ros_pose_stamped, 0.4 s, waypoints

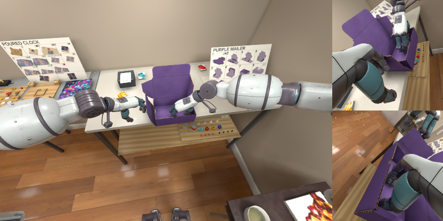R 586 -126 874, 20 4 -98, -6 100 3, 45, tips 19 26 153, 27 90 154, 6 91 155. L 538 125 962, 13 -13 -98, -62 76 -18, 59, tips 22 -19 153, 30 -99 155, 6 -97 155. Base. Head -4 53. Camera 136 -5 1512, 60 -4 -80, -7 -100 0
right_pose: {position: {x: 0.5861, y: -0.1255, z: 0.8739}, orientation: {x: -0.028, y: 0.994, z: 0.017, w: 0.102}}
right_gripper: {position: 0.0446}
right_thumb: {thumb_x: 0.0192, thumb_y: 0.0256, thumb_z: 0.1526}
right_index: {index_x: 0.0275, index_y: 0.0902, index_z: 0.1544}
right_middle: {middle_x: 0.0059, middle_y: 0.0911, middle_z: 0.1546}
left_pose: {position: {x: 0.5381, y: 0.1254, z: 0.9616}, orientation: {x: -0.336, y: 0.937, z: -0.082, w: 0.039}}
left_gripper: {position: 0.0586}
left_thumb: {thumb_x: 0.0215, thumb_y: -0.0189, thumb_z: 0.1533}
left_index: {index_x: 0.0300, index_y: -0.0989, index_z: 0.1550}
left_middle: {middle_x: 0.0059, middle_y: -0.0968, middle_z: 0.1546}
base: {forward: 0.0000, left: 0.0000, turn_left: 0.000}
head: {pan: -0.071, tilt: 0.921}

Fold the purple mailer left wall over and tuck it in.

right_pose: {position: {x: 0.5829, y: -0.1284, z: 0.8608}, orientation: {x: -0.032, y: 0.995, z: 0.008, w: 0.097}}
right_gripper: {position: 0.0458}
right_thumb: {thumb_x: 0.0219, thumb_y: 0.0256, thumb_z: 0.1531}
right_index: {index_x: 0.0295, index_y: 0.0910, index_z: 0.1545}
right_middle: {middle_x: 0.0059, middle_y: 0.0912, middle_z: 0.1546}
left_pose: {position: {x: 0.5747, y: 0.1479, z: 0.9505}, orientation: {x: -0.196, y: 0.974, z: -0.108, w: 0.025}}
left_gripper: {position: 0.0376}
left_thumb: {thumb_x: 0.0222, thumb_y: -0.0285, thumb_z: 0.1524}
left_index: {index_x: 0.0295, index_y: -0.0919, index_z: 0.1545}
left_middle: {middle_x: 0.0059, middle_y: -0.0929, middle_z: 0.1541}
base: {forward: 0.0001, left: 0.0000, turn_left: 0.000}
